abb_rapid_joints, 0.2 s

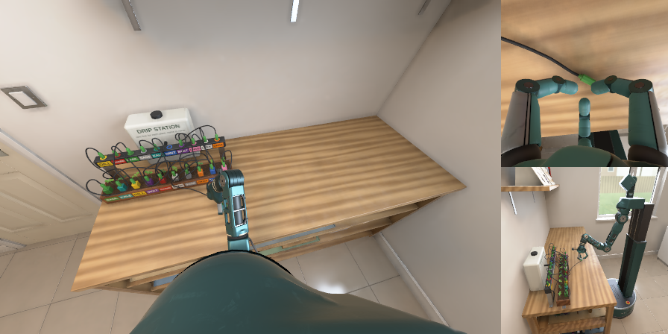R joints 6 14 112 32 -100 138, 473 17 31, 0 0 -100, -65 -76 0, 24, tips 0 -20 137, 17 10 136, -17 10 137. Torso joints 640. Base. Camera 104 -19 710, 62 -15 -77, -24 -97 0
MoveAbsJ [5.9,14.3,112.5,32.2,-99.5,138.2], vmax, fine, tool0;
g_MoveTo 23.6;
Set_thumb [0.0,-20.1,136.5];
Set_index [17.3,10.0,136.5];
Set_middle [-17.5,10.1,136.6];
Set_torso [640.2];
Set_base [0.0,0.0,0.0];

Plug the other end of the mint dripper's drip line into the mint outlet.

MoveAbsJ [4.8,14.3,108.0,31.1,-94.9,137.0], vmax, fine, tool0;
g_MoveTo 23.8;
Set_thumb [0.0,-20.4,136.0];
Set_index [17.3,9.9,136.4];
Set_middle [-17.9,10.6,136.5];
